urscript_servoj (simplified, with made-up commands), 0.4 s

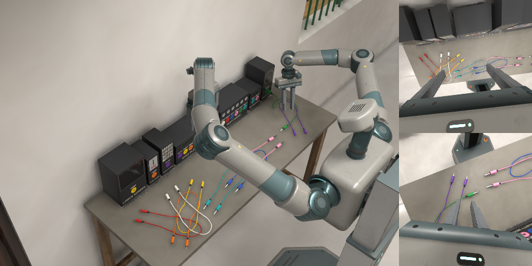R joints 111 55 -119 90 -61 88 60, 559 -385 103, -29 16 -94, 51 86 0, 32. L joints 130 30 -110 81 -57 97 -133, 626 199 356, 0 0 -100, 0 -100 0, 128. Torso joints 627. Base. Camera -281 1228 1580, 48 -54 -69, -73 -68 2
right: servoj([1.9459, 0.9543, -2.0748, 1.5783, -1.0643, 1.5433, 1.0476])
right: rq_move(192)
left: servoj([2.2626, 0.5208, -1.9209, 1.4190, -0.9947, 1.6867, -2.3156])
left: rq_move(0)
set_torso([0.627])
set_base([0.000, 0.000, 0.0000])

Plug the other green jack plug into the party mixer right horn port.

right: servoj([2.0337, 1.1352, -2.1621, 1.8355, -1.0951, 1.2316, 1.8936])
right: rq_move(186)
left: servoj([2.2617, 0.5201, -1.9213, 1.4178, -0.9955, 1.6865, -2.3163])
set_base([0.000, 0.000, 0.0003])
